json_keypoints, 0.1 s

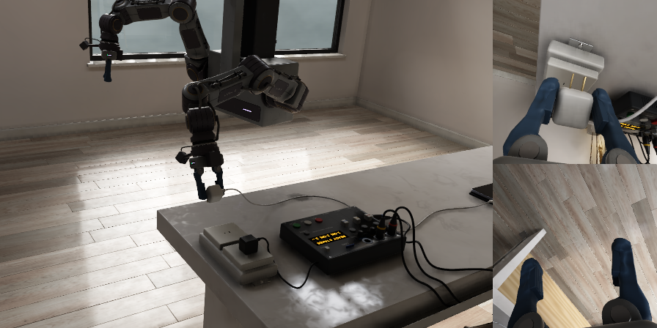R 372 -330 236, 12 4 -99, -47 -88 -9, 72. L 518 402 113, 10 41 -91, -99 16 -3, 32. Base. Camera 1284 1260 645, -67 -65 -37, -72 69 7
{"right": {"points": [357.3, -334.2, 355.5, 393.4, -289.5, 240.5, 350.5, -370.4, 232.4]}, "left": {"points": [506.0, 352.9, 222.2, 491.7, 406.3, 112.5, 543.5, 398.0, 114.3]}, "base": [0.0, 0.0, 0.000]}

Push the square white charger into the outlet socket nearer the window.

{"right": {"points": [357.4, -334.3, 355.5, 393.5, -289.6, 240.6, 350.6, -370.5, 232.4]}, "left": {"points": [504.3, 349.7, 211.0, 509.4, 419.8, 113.2, 529.1, 416.2, 113.7]}, "base": [0.1, 0.0, 0.000]}
